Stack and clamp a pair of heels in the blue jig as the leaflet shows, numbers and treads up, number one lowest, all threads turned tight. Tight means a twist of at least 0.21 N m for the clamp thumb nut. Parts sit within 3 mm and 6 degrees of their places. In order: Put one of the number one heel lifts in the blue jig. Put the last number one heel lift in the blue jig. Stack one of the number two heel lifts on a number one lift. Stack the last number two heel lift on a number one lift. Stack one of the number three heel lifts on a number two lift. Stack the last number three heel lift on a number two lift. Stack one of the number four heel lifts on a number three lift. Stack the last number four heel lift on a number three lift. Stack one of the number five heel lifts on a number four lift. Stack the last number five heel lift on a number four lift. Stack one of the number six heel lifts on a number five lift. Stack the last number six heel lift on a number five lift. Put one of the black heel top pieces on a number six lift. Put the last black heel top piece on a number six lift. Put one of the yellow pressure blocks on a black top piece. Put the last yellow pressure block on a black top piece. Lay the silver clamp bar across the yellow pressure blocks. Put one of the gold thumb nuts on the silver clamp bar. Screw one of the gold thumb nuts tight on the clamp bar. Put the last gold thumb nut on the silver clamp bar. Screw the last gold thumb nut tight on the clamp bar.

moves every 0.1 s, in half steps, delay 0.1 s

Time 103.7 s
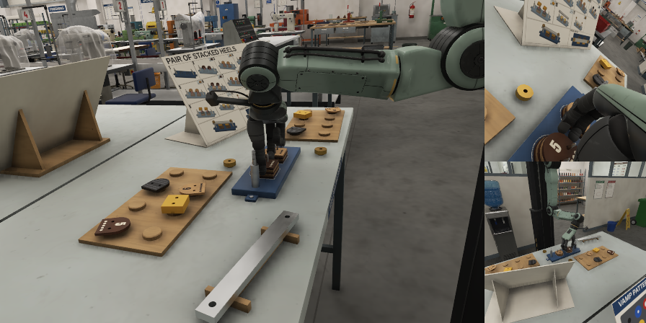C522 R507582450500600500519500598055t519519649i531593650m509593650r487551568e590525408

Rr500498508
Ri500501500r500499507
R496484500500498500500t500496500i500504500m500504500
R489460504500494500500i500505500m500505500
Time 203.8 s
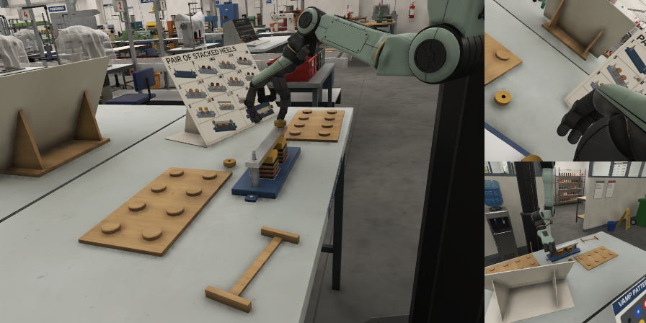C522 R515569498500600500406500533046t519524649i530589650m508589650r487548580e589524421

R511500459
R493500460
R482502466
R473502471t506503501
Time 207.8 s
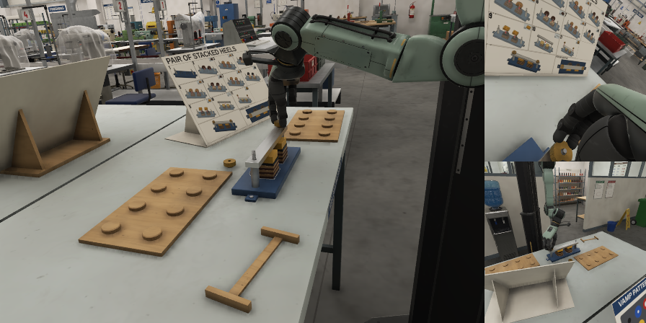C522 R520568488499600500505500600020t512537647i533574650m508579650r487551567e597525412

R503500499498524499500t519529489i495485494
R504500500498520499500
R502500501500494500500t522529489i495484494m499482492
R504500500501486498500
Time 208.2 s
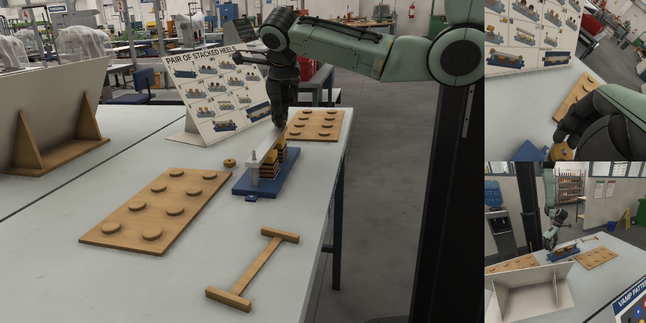C522 R519568488499600500520500598020t519537648i532574649m508579650r487551567e592525415

R504500500t511529489i496486495
hold
hold
R500500500500500500500
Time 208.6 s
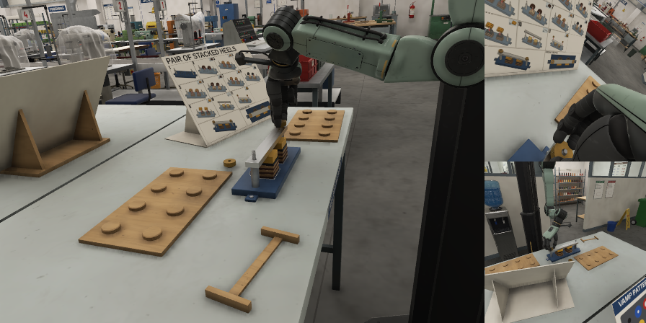C522 R519568488499600501514499599020t522537648i532574649m507579650r487551567e593525414

hold
hold
hold
R500500500500500500500t506528490
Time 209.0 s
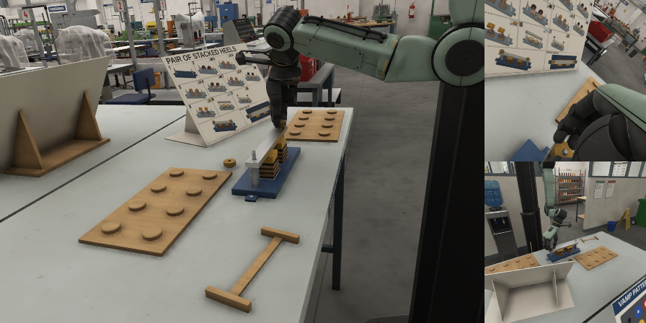C522 R519568488499600501513500599016t529541647i531573649m507579650r487551567e594525414

Rt497521492i497486495m500481492
hold
Rt496521492
Rt497515495i498490497m500486495
Rt499504499i499497499m500496499
Rt501500500i500501500m501500500
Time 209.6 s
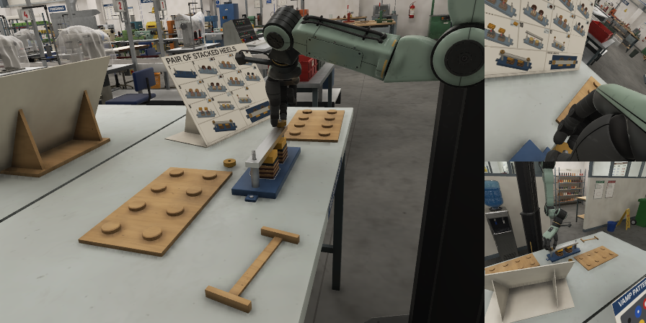C522 R519568488499600500513500599015t530542647i531573649m506579650r487551567e594525414

Rt501500500m500501500
Rt500500499i500501500
Rt500499499m500500499
Rt499497499i499503499m500503499
Rt496490501i499509499m501507499r500499504
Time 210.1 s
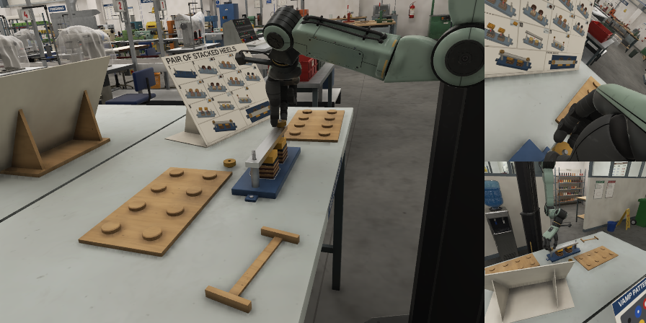C522 R519568488499600500513500599020t531540646i532576650m506581650r487551567e594525414

Rt491487502i499512500m502509500r500499506
Rt492490502m501504500r500499506
Rt494495501i500503500m501500500r500499507
Ri500499500m500497500r500499506
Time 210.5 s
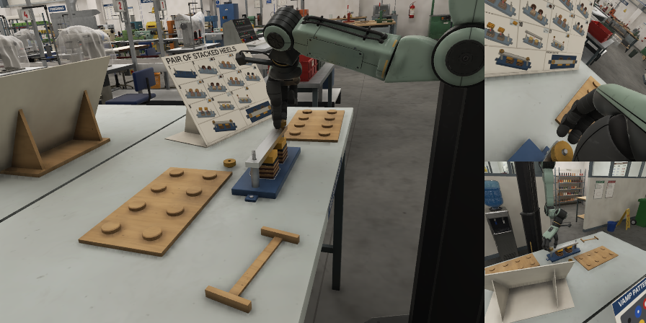C522 R519568488499600500513500599041t522527648i531587650m508589650r487550573e594525414

Rt498500500r500499505
hold
hold
R504500500501480498500m500499500
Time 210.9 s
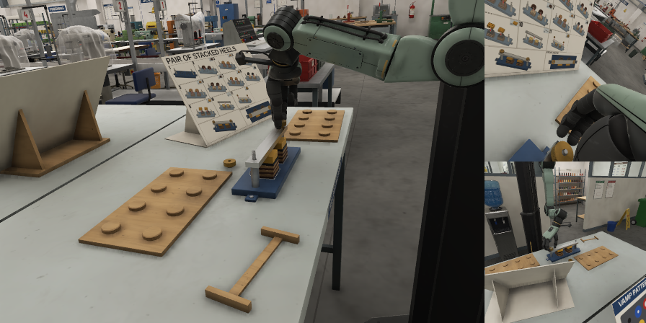C522 R519568488499600500513500599040t520527648i531586649m508586650r487549579e594525414

R509502500499458497500t500501500
R509502500501448498500t500508499i500497500m500496499r500500498
R506500501500446500500t499500500i500499500m500499500r500500501
R503500499499446502500t500505500i500498500m500497500r500500499
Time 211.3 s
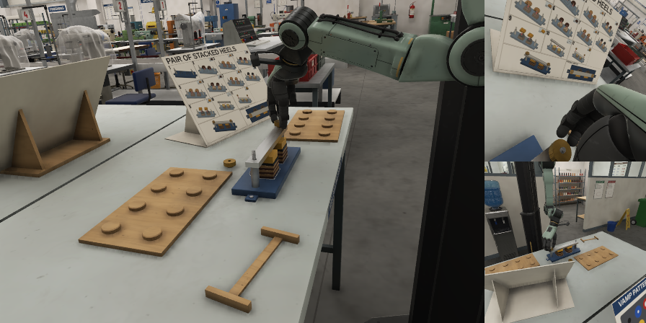C522 R521569488501600500482500598034t520531648i531584649m508584649r487549578e599525411

R500498500501450503500t500498501i500500501m500500501r500500501
R500500500502478501500t500502501i500497501m500497501
R499498502502504501500t500504500i500493500m500494500r500500501
R500500500500508500500t500509500i500490500m500490500
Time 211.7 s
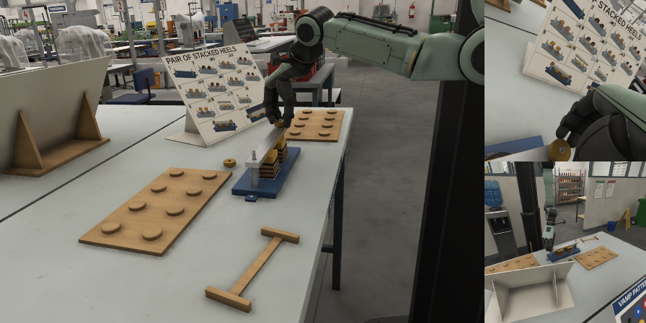C522 R521569488500600501458500591032t520531649i531583650m508582650r487549579e602524407

Rt500510500i500494500m500494500
Rt499500500i500498499m500499499
Rt501512496i499493497m500494497r500500498
Rt502524491i498487495m499488494r500500496
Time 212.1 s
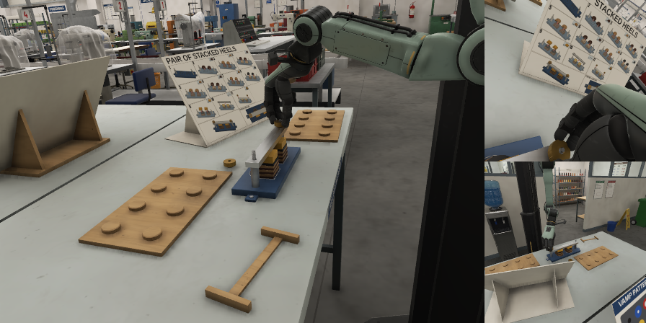C522 R521568488500600500460500592025t520535649i531579651m508578650r487549580e602524407

Rt503531488i497482494m499484493
R500500500500504500500r500500496
R500500500500520500500i497482495r500500497
R500500500500538500500m500485494r500500497
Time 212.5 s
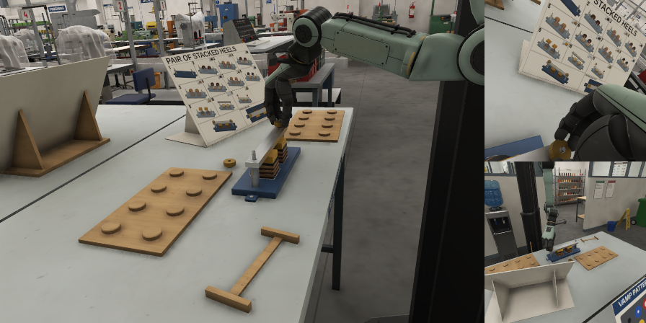C522 R521569488500600500463500593021t519537648i531578650m508577649r487549575e602524407

R500500500500546500500m500484494r500501497
R503500499500548500500
R503500499498548499500t510530489i497485495m499483493r500501497
R504500500498546499500
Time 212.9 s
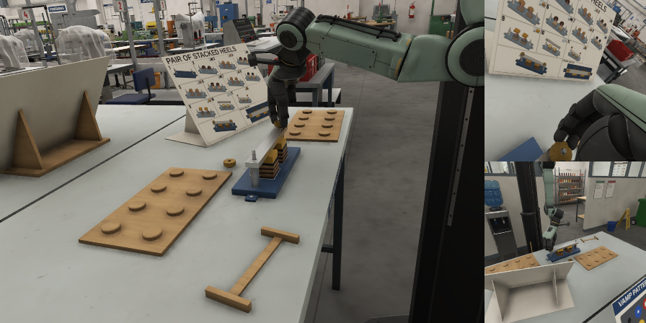C522 R520569488499600501496499600021t512537648i532575650m509578650r487550571e599525411

R503498499500498500500t515530489m498482492r500501497
hold
Rt516531489i497485495r500501498
hold
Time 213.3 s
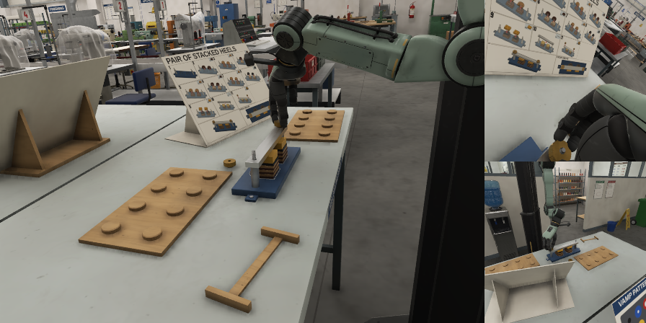C522 R521569488499600501499499600020t514537648i532577650m507576649r487551568e597525412

Rt515530489i496483494m500485494
Rt514527491i496484495m500487495
Rt506513497i498493498m500494498
Rt499500500i501500500m499500500
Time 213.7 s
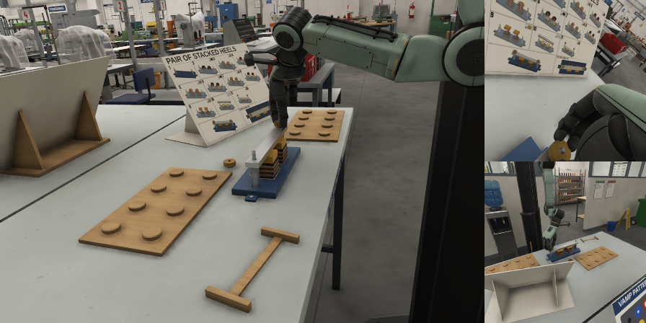C522 R521569488500600501499499600021t515537648i532577650m508576650r487551567e597525412

Ri500501500
R498500499t501500500i500501500m500501500
Rt502500500i500501500
Rt502499500i500502500m500502500
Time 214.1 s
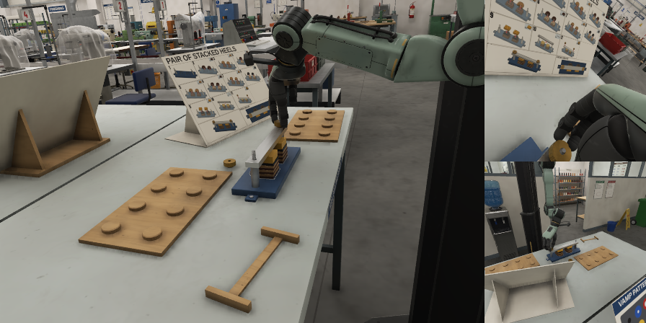C522 R520568488500600501500499600024t513535648i532579650m507578650r487551567e597525412

Rt502494499i500505499m500505499r500499502
Rt505490500i499508500m501510499r500499506
Ri499505500m501508500r500499507
Rt504496501i499502500m501503500r500499507
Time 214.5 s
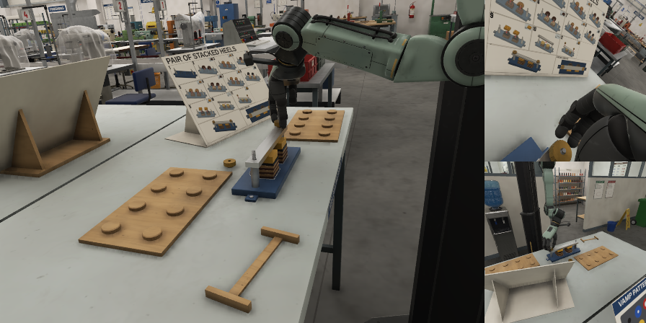C522 R520568488500600501500499600041t517526648i532586650m508587649r487550573e597525412

Ri499500500r500499506
Rm500499500r500499505
hold
Rt500501500
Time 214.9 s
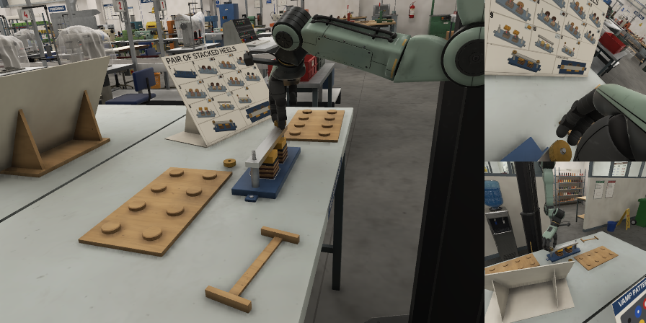C522 R520568488500600501500499600041t519526649i531586650m508586649r487549579e597525412

hold
hold
R498478499500496500500t500502500i500498500m500498500
R490458498498490499500t501504500m500499500
R461468490498476499500t500501500
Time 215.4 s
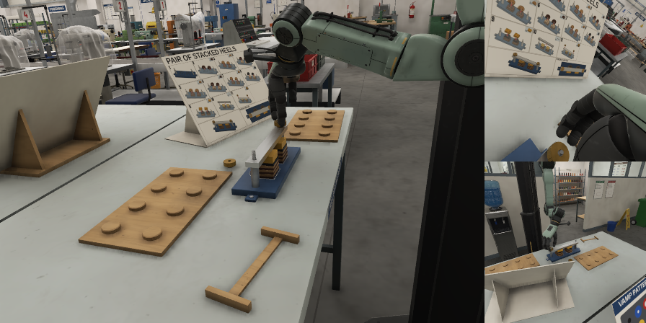C522 R520565488500600501498499600039t519527649i531585650m508585649r487549579e597525412

R432490477500460500500m500499500
R415510465500450500500
R410524457500448500500
R412536456500452500500
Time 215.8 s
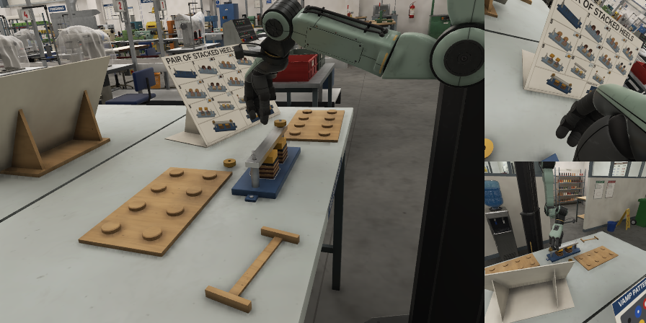C522 R504564482501600500467500594037t519528649i531584650m508584649r487549579e593525415

R418542458499456502500
R434546465499464502500
R451548477498474504500
R471544485498484504500
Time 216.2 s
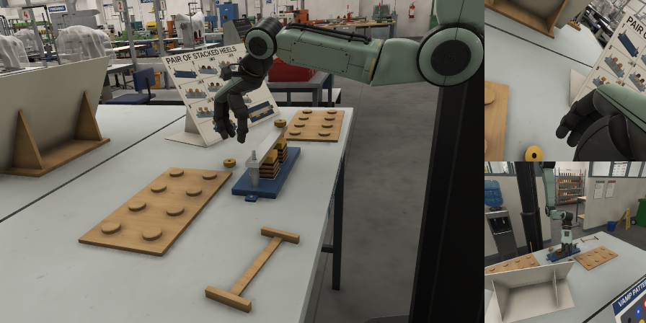C522 R488574474501600500440501580037t519528649i531584650m508584649r487549579e588525417

R488534493499492502500
R496518498
R500506500
hold
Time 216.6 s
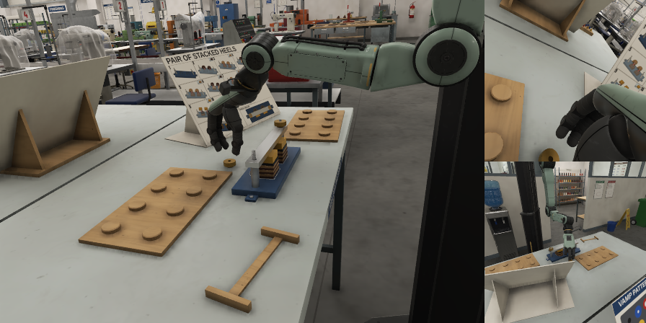C522 R485580472501600500436500576037t519528649i531584650m508584649r487549579e586524418

hold
R502514501500498500500
R502528501
R500532500
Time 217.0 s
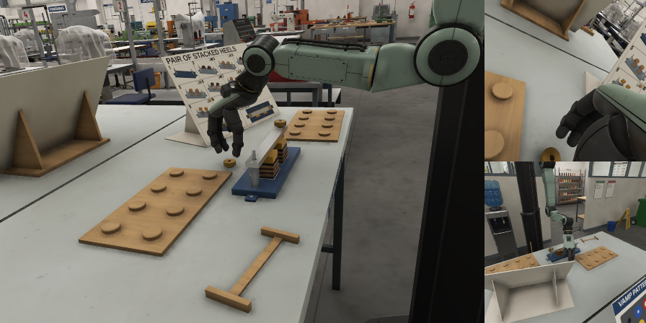C522 R485582473500600500435500576037t519528649i531584650m508584649r487549579e587524418

R500528500
R501524498
R500516500t500501500i500498500m500499500
R500510500t500505500i500494500m500496500
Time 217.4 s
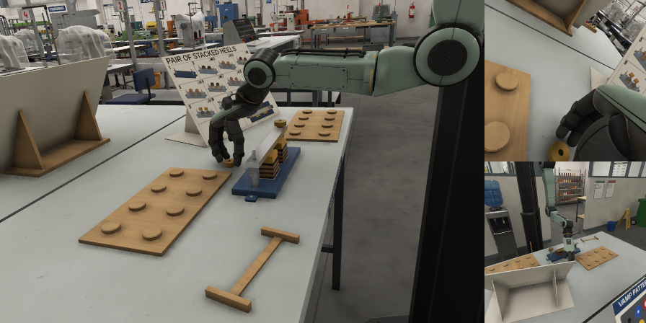C522 R485588472501600500435501576037t519528649i531584650m508584649r487549579e587524418

Rt500508500i500491500m500492500
Rt500511500i500489500m500490500
Rt500510500i500494500m500490500
Rt501503499i499498499m500501500
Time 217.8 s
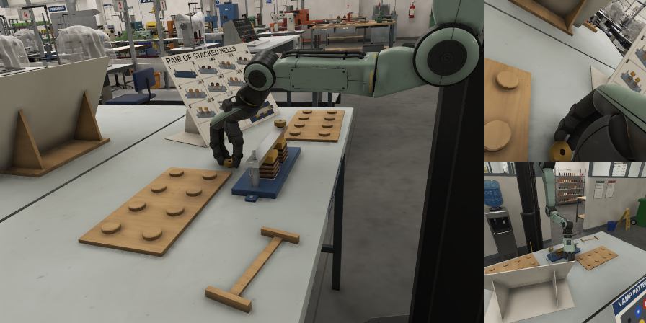C522 R485589473500600500435500576024t519533649i531576651m508577650r487549579e586524418

Rt501510497i498496498m500499498r500500497
R501498498t502517494i498492497m500495496
R502478496500496500500r500500496
R503454488500488500500t502518495i499488497m500491497r500500497
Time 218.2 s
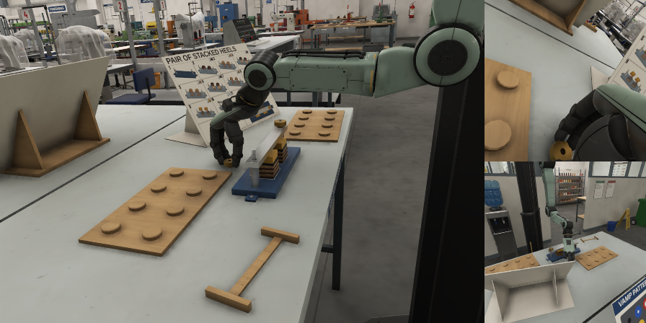C522 R485588472501600500435501576023t519535648i531577650m508578649r487549577e587524418

R511436464500476500500t502517495r500500497
R521428435500466500500r500500497
R530434415500456500500r500500497
R537442405500448500500r500501497
